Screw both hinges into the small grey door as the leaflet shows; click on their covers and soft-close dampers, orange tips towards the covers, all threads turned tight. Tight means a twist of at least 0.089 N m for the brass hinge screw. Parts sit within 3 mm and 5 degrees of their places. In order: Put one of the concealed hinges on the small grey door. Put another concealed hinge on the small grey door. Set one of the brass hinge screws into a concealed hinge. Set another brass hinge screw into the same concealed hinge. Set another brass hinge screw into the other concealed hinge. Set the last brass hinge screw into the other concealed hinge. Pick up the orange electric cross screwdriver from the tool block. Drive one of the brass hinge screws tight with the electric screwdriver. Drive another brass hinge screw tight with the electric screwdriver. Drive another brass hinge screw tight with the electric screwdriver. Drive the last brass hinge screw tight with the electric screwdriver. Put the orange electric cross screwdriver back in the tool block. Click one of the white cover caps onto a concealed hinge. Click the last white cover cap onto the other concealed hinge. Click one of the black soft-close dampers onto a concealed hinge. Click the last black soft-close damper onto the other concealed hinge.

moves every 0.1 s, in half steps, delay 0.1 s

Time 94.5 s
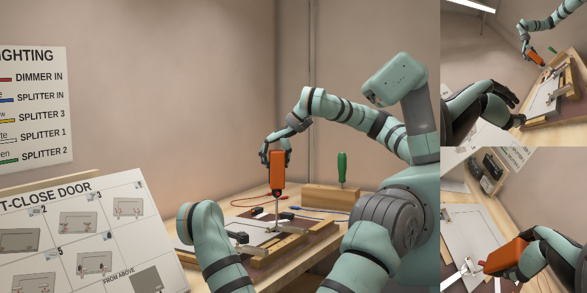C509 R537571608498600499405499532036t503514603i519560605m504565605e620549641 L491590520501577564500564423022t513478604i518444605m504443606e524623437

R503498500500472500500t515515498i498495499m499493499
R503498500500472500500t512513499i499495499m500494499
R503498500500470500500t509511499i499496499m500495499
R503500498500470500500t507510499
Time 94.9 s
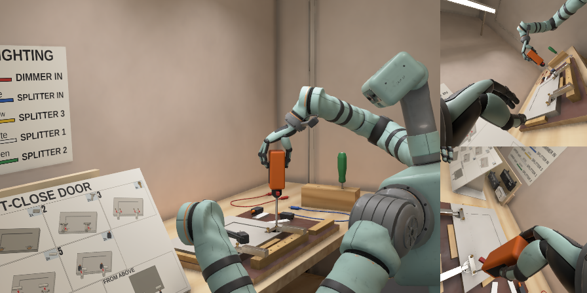C509 R537571609498600499400499508038t510513604i517562605m503564606e621554642 L491590520501577564500564423022t513478604i518444605m504443606e524623437

R503498498500472500500t505509499i500495499
R502498499500482500500
Rt501508499m500497499
R503498500t499508499i500495499
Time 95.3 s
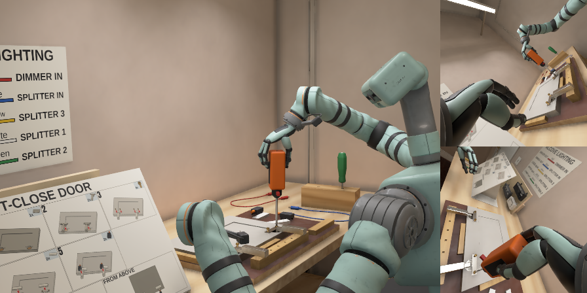C509 R537571608499600499401499488038t516513604i517563605m503562605e621557643 L491590520501577564500564423022t513478604i518444605m504443606e524623437

R503498500500500500500
Rt498507499
Rt498510499i500494499
Rt499521496i500487498m501494499
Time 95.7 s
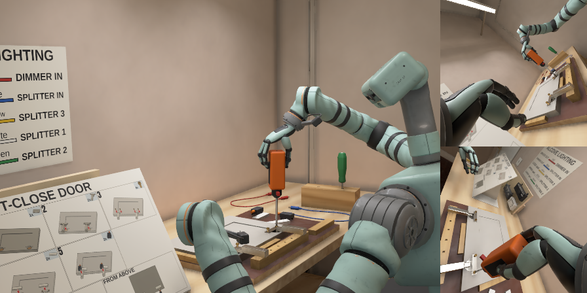C509 R537571609499600499401499488038t516512604i517563605m503563605e621557643 L491590520501577564500564423022t513478604i518444605m504443606e524623437

Rt500532491i500480495m501490497
Rt501536488i500477493m501488496
Ri499476493m500487496
hold
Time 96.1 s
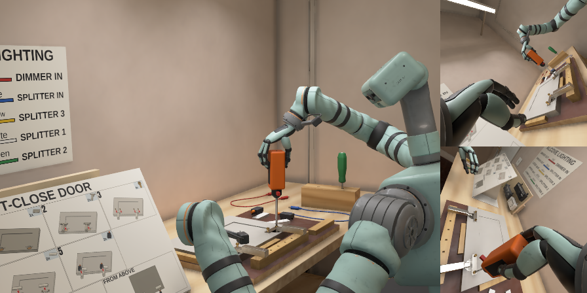C509 R537571609499600499401499488036t513514604i518562605m503563605e621557643 L491590520501577564500564423022t513478604i518444605m504443606e524623437

hold
R502486499500502500500m501487496
R499476496500506500500
R495472486500518500500
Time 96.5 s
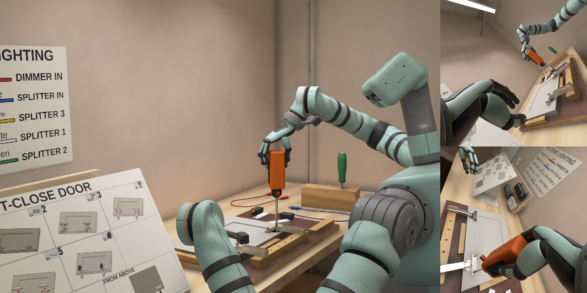C509 R536570609499600498401499489036t513514605i516562605m502563605e620555643 L491590520501577564500564423022t513478604i518444605m504443606e524623437

R490476478500530500500
R484482474500538500500
R483490473500542500500
R484494474502540499500
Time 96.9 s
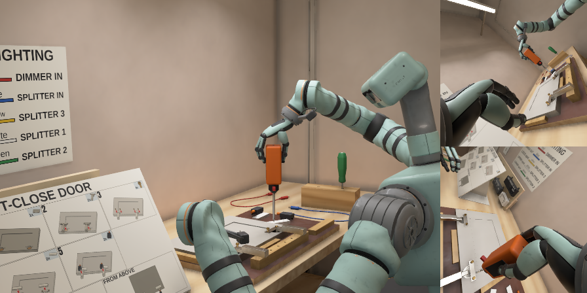C509 R533567604500600498401500513036t513514605i516562605m503562605e615548639 L491590520501577564500564423022t513478604i518444605m504443606e524623437

R488494479502534499500
R492494486501524502500
R495494489501516502500
R499494496500510500500
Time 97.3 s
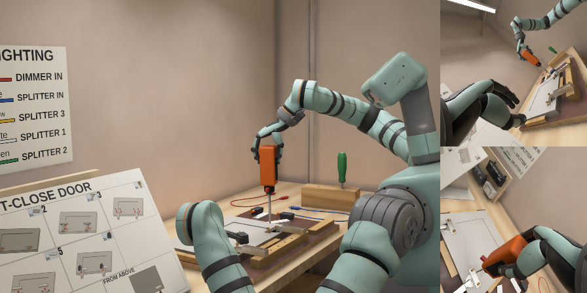C509 R530567600500600499406500535036t513514605i516562605m503562605e610542635 L491590520501577564500564423022t513478604i518444605m504443606e524623437

hold
R504496499t502536487
hold
hold
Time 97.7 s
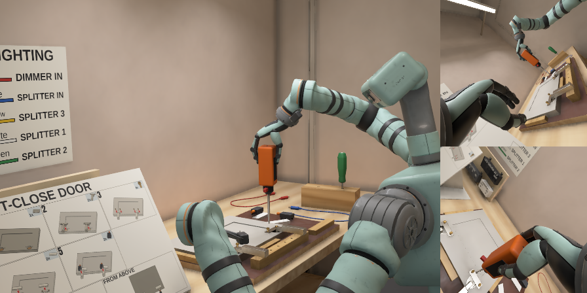C509 R530566599500600499408500538036t513514605i516562605m503563605e610541635 L491590520501577564500564423022t513478604i518444605m504443606e524623437

hold
R503500498498500504500
R503504498496500505500
R503502498
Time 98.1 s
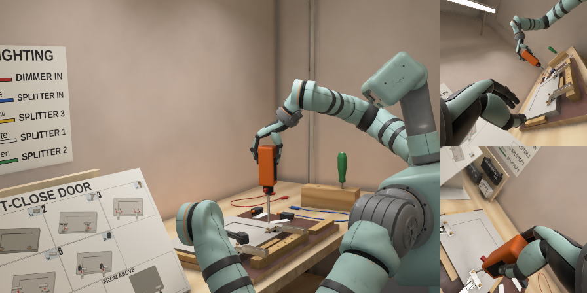C509 R530567599499600499407499538036t512514605i516562605m503563605e610542635 L491590520501577564500564423022t513478604i518444605m504443606e524623437

hold
hold
hold
R504498499t501535487
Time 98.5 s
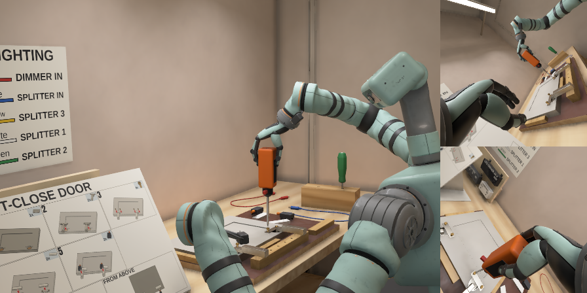C509 R530568599498600498407499538036t512514605i516562605m503563605e610543635 L491590520501577564500564423022t513478604i518444605m504443606e524623437

R504504499
R503508498
R502508499
R503508500
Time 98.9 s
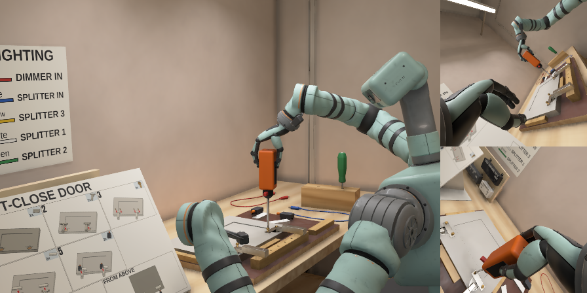C509 R530569599497600498407499538036t510514604i516562605m503563605e610543636 L491590520501577564500564423022t513478604i518444605m504443606e524623437

R503510500
hold
hold
hold
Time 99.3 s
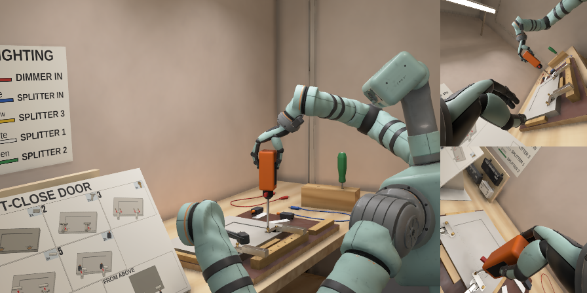C509 R530570598497600498408498538036t510514604i516562605m503563605e610544636 L491590520501577564500564423022t513478604i518444605m504443606e524623437

R503510500t506535488
hold
R504508502
hold
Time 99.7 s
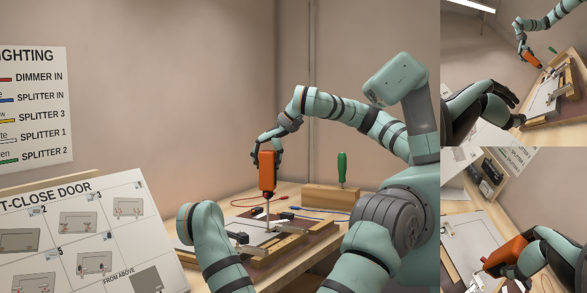C509 R530570598497600498407498538036t510514604i516562605m503563605e610544636 L491590520501577564500564423022t513478604i518444605m504443606e524623437

hold
R503506500
hold
hold
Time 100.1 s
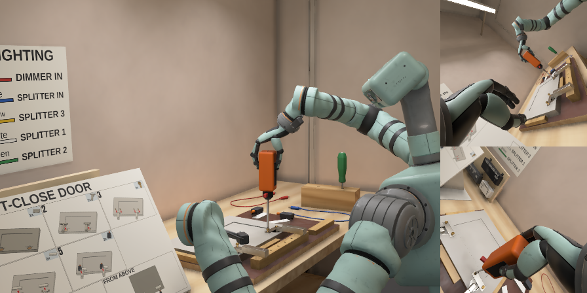C509 R530570599497600498407498538036t511514604i516562605m503563605e610544636 L491590520501577564500564423022t513478604i518444605m504443606e524623437

R503506500
hold
R503508500
hold
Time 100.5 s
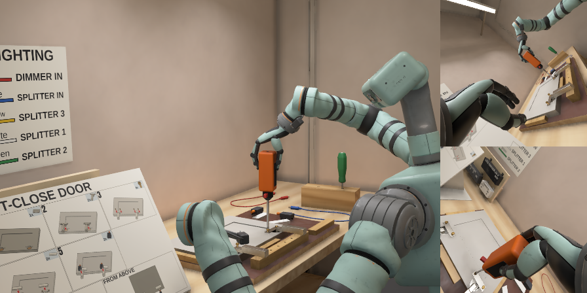C509 R530570598497600498407498538036t511514604i516562605m503563605e610544636 L491590520501577564500564423022t513478604i518444605m504443606e524623437

R503508500
hold
R503508500
R504510502
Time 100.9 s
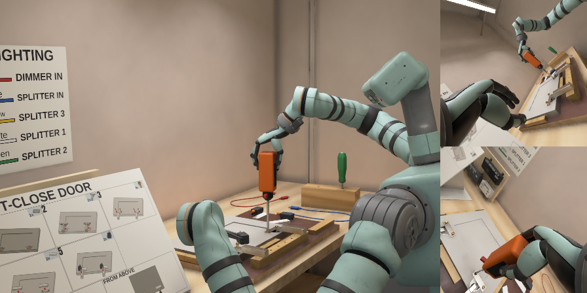C509 R529571598497600498407498538036t511514604i516562605m503563605e610544636 L491590520501577564500564423022t513478604i518444605m504443606e524623437

Rt506536487
R503508500499502498500
hold
hold
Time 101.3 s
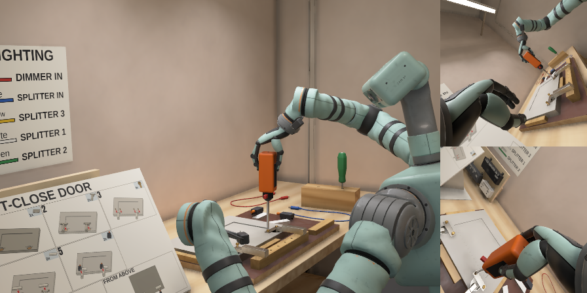C509 R530571598497600497408499539036t512514604i516562605m503563605e610544636 L491590520501577564500564423022t513478604i518444605m504443606e524623437

R503508500
hold
hold
R504508502
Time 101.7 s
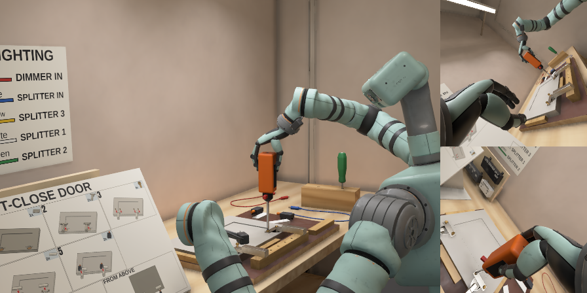C509 R529571598497600497408499539036t512514604i516562605m503563605e610544636 L491590520501577564500564423022t513478604i518444605m504443606e524623437

hold
R503508500
R503508500500502500500
hold
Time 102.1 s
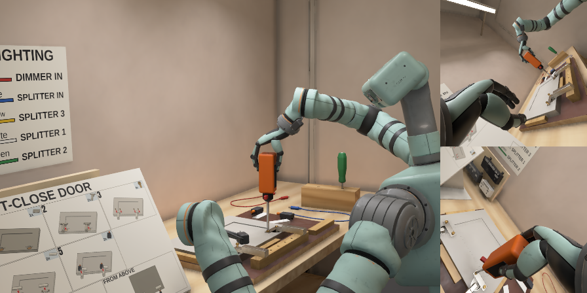C509 R529572598497600497408498538036t506515604i517561605m504565605e610545636 L491590520501577564500564423022t513478604i518444605m504443606e524623437

R505508504t516535489i500479493m499483495
R505496504500500500500t523534489m498481494
Rt526535489
R504496502
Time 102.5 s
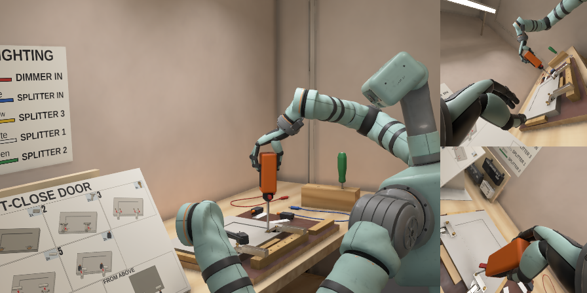C509 R529572598497600498407498536034t498515602i519558605m505565605e610545636 L491590520501577564500564423022t513478604i518444605m504443606e524623437

Rt526536488
Rt527537487
R503496500500498500500t527531491i497486496m497486497
R503496500500484500500t524524495i497490497m497488497
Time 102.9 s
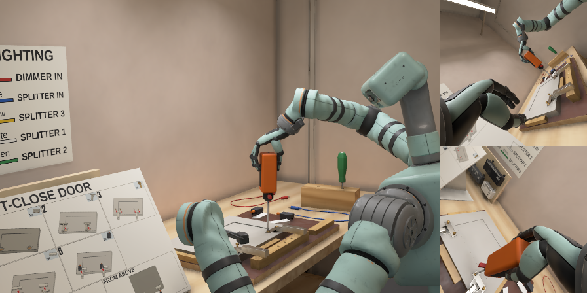C509 R529571598497600498406498535034t500515603i520558605m505565605e611546637 L491590520501577564500564423022t513478604i518444605m504443606e524623437

R503498500499472498500t521519497i497493498m498490498
R503498500499468498500t518516498i498494498m498492498
R504498499500468500500t515514499i499495499
R504498499500468500500t512512499i499495499m499494499
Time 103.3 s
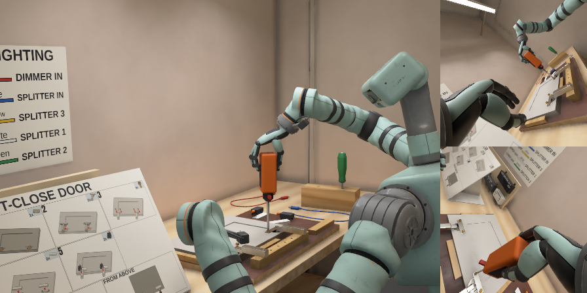C509 R530571598498600496401498512037t507513604i517562605m503565606e612551639 L491590520501577564500564423022t513478604i518444605m504443606e524623437

R503498498500466500500t509511499
R504498499500466500500t507510499i500495499
R504498499500472500500t504509499m501496499
R503498500500486500500
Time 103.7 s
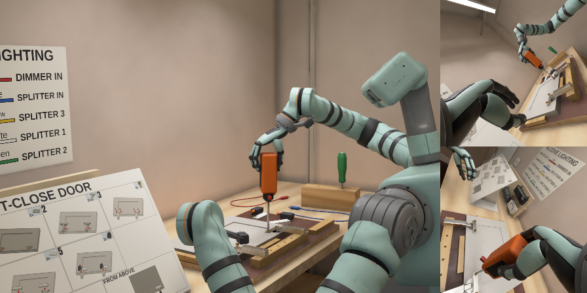C509 R530571598499600496401498485038t515513605i517563605m502563605e612556640 L491590520501577564500564423022t513478604i518444605m504443606e524623437

Rt500508499
Rt499508499
Ri500495499
Rt498516498i500491499m500495499
